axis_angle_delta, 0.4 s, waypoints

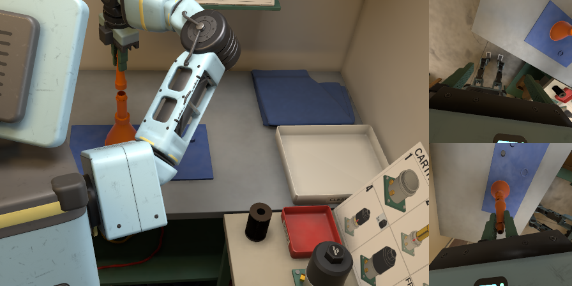R 524 -361 296, 0 1 -100, -96 -27 0, 16. L 364 -39 381, 0 0 -100, 0 -100 0, 110. Base. Camera -547 -108 1129, 63 -32 -71, -37 -93 9

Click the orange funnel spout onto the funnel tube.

right position: 0.1 -0.1 -0.7; gripper: 0.8
left position: 0.0 0.0 0.0
base: 0.0 0.0 0.0
